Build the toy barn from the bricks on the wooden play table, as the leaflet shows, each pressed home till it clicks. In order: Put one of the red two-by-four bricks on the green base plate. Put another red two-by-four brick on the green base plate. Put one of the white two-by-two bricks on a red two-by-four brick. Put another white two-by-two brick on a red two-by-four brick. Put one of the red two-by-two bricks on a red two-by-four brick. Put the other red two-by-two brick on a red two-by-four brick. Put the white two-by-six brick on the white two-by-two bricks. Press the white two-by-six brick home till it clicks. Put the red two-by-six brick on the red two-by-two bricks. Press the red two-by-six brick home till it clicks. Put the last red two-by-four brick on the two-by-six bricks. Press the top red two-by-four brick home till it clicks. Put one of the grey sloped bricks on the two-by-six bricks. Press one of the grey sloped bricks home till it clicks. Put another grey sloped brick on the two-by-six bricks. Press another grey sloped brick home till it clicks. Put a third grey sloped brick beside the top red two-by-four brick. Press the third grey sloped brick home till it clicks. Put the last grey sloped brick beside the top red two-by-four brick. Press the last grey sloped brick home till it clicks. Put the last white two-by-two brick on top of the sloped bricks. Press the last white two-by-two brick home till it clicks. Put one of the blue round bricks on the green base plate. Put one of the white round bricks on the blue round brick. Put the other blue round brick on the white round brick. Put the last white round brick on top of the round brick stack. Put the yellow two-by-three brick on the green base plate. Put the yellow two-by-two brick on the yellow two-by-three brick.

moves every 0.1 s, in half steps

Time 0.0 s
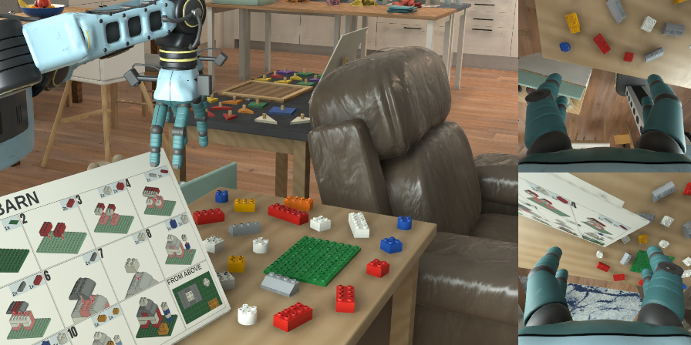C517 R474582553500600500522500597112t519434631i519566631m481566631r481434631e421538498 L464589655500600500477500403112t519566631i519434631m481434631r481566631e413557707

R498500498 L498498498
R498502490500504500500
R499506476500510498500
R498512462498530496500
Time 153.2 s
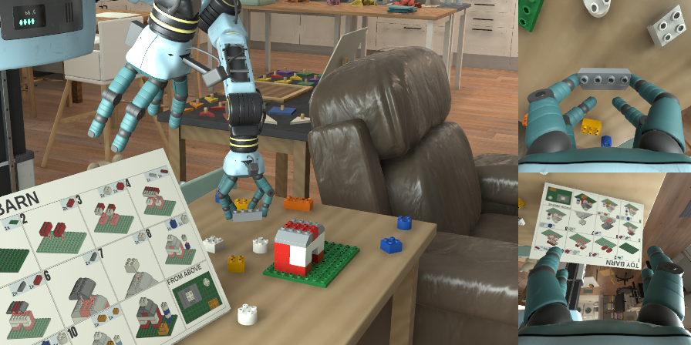C517 R467558497464592516459500409112t519434631i519566631m481566631r481434631e411502504 L496638638500600499402500478059t519537631i519462631m481478629r481522629e477540698

L518474459502590500500t500497500i500506499m500491501r500509501
L518482459500594500500m500495500
L518484459500596500500t500493499i500512499m500502499r500497499e523502467
L516484459500596500500t500489499i500518498m500510498r500490498
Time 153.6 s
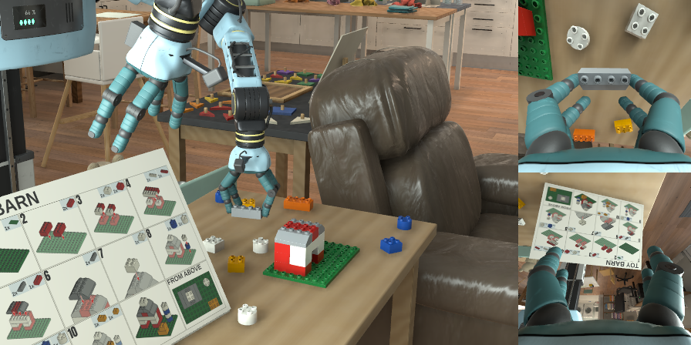C517 R467558497464592516459500409112t519434631i519566631m481566631r481434631e411502504 L500635631500600500405500531059t519537631i519462631m481471630r481529630e480541694

L518482459500596500500t500485498i500524496m500516496r500484496
L518482459500594500500t500486498i500523496m500512497r500489497
L518482459500594500500t500489499i500518498m500502500r500498500
L518484459500594500500t500492499i500513498m500493502r500507502
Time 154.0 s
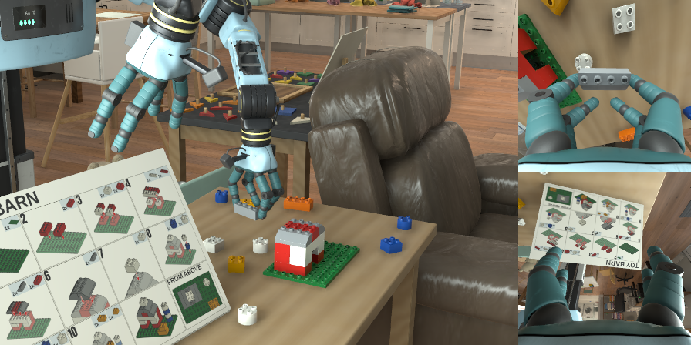C517 R467558497464592516459500409112t519434631i519566631m481566631r481434631e411502504 L503632624500600500435500576058t519537631i519462631m481484627r481516627e483541689

L518484459500596500500t500495500i500510499m500489503r500511503
L518484459500596500500t500496500i500507499m500489502r500511502
L518482459500596500500t500497500i500506500m500491502r500509502
L518484459500596498500t500495500i500508500m500496501r500504501e520494459
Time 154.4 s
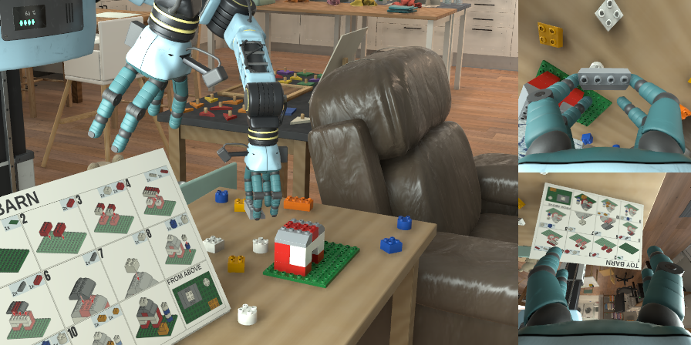C517 R467558497464592516459500409112t519434631i519566631m481566631r481434631e411502504 L506630617500600500485500599059t519537631i519462631m481472630r481528630e486541683

L518482459500596498500t500492499i500513499m500504499r500496499
L518484459500594498500t500487498i500520497m500512497r500488497
L518482459500594500500t500486498i500522496m500514496r500486496
L518484461500596500500t500488498i500520496m500508498r500492498
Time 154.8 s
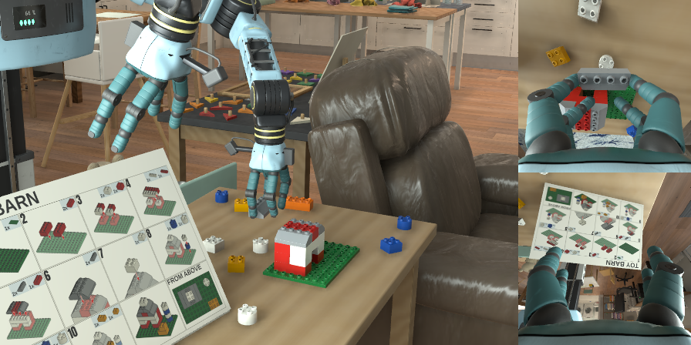C517 R467558497464592516459500409112t519434631i519566631m481566631r481434631e411502504 L510627610500600500539500592058t519536631i519462631m481480629r481520628e489540677

L518482461500596500500t500492499i500515498m500498501r500502501
L518484461500596500500t500494500i500511499m500491503r500509503
L518482459500596500500t500496500i500508499m500489502r500511502
L518482459500596498500t500497500i500506499m500490501r500510501e512490456
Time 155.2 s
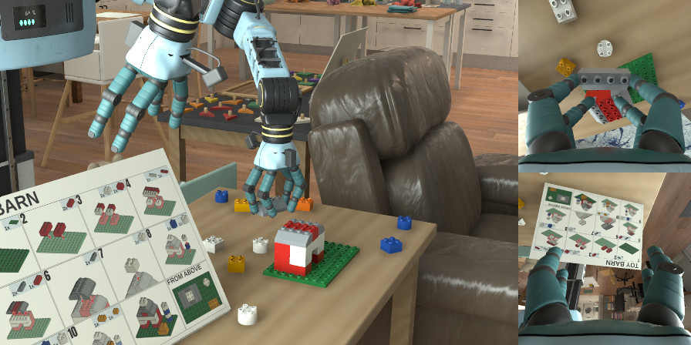C517 R467558497464592516459500409112t519434631i519566631m481566631r481434631e411502504 L513624603500600500582500557059t519538631i519462631m481476630r481524630e491540671

L516484459500596498500i500505500e512490454
L518482459500596498500t500493500i500511499m500501500r500499500e510490454
L518482459500594500500t500489499i500518498m500509499r500490499e508492452
L520482459500594500500t500484497i500526495m500517496r500483496
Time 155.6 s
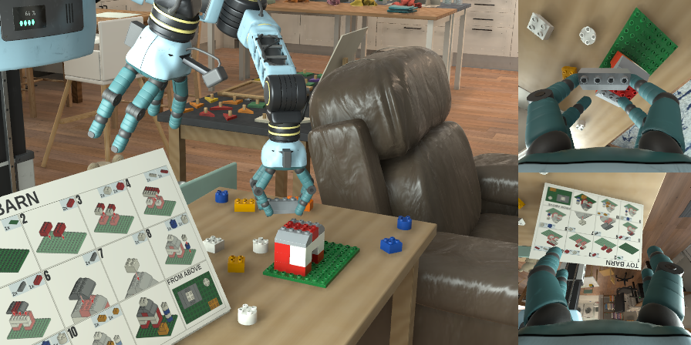C517 R467558496464592516459500409112t519434631i519566631m481566631r481434631e411502504 L516622597500600500599500512059t519537631i519462631m481472630r481528630e492538664

L522486451500586500500i500524496m500513497r500487497
L524492447500574498500t500488498i500519497m500503499r500497499
L518508457500550498500t500492500i500514499m500493502r500507502
L509522474t500495500i500510499m500489503r500511503
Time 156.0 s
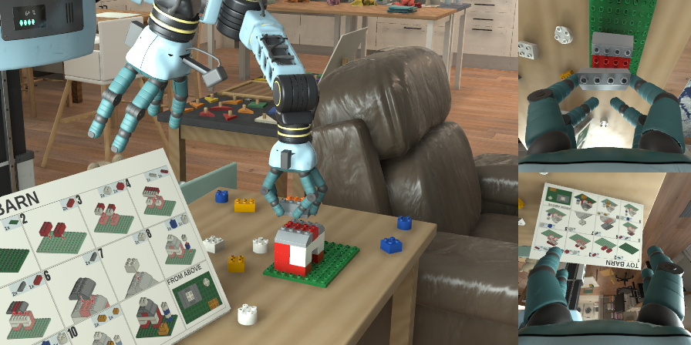C517 R467558496465592516459500409112t519434631i519566631m481566631r481434631e411502504 L521621588500600500593500462058t519536631i519462631m481482628r481518628e493538654

L502526490t500496500i500508499m500489502r500512502
L498520500t500497500i500506500m500491502r500510502
L498510502m500494501r500506501
L498504502t500493500i500511499m500501500r500498500
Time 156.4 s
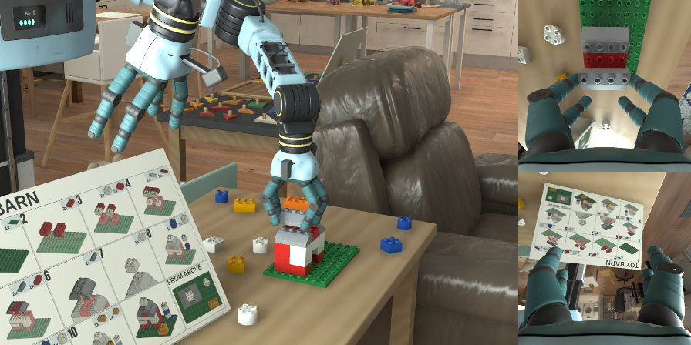C517 R467558496465592517459500409112t519434631i519566631m481566631r481434631e411502504 L521625587500600500591500459060t519537631i519461631m481471631r481530631e492540652

L498500500498500500500t500489499i500518498m500509498r500490498
Lt500485498i500524496m500515496r500484496
Lt500487498i500522496m500511497r500489497
Lt500490498i500517497m500502499r500498499
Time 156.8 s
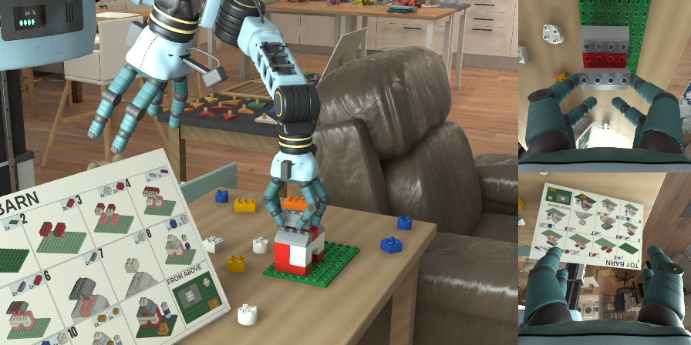C517 R467558496464592517459500409112t519434631i519566631m481566631r481434631e411502504 L521625587500600500591500459058t519536631i519462631m481482628r481517628e492540652

Lt500494499i500511499m500492502r500509502
Lt500496500i500508499m500488503r500512503
Lt500497500i500506499m500489502r500511502
Li500505499m500492501r500508501
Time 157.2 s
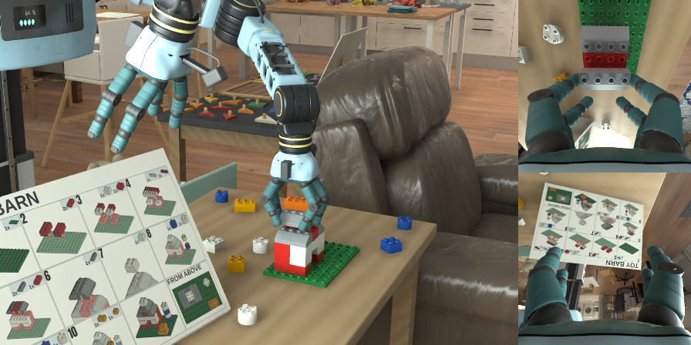C517 R467558496464592517459500409112t519434631i519566631m481566631r481434631e411502504 L521625587500600500591500459059t519538631i519462631m481473630r481527630e492540652

Lt500493500i500510499m500500499r500500499
L498500502t500489499i500517498m500508498r500492498
L500504504500502502500t500484497i500525495m500517496r500483496
L500508504m500514497r500486497
